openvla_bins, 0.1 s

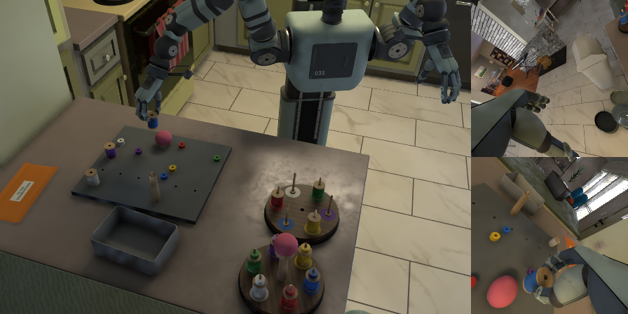R -249 -123 1330, -1 76 65, -62 51 -60, 25, tips 13 20 104, 20 58 105, 5 57 105, -8 34 49. L 511 -174 1161, -1 75 66, -38 -61 70, 81, tips 13 10 103, 18 -89 104, 3 -89 105, -11 -90 102. Base. Camera 910, 0 -75 -66

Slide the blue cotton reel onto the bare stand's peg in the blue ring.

141 131 115 128 123 124 31 128 128 128 128 128 128 128 128 128 128 129 127 128 128 128 128 128 128 255 128 128 128 128 128 128 128 128 128 128 128 128 128 128 128
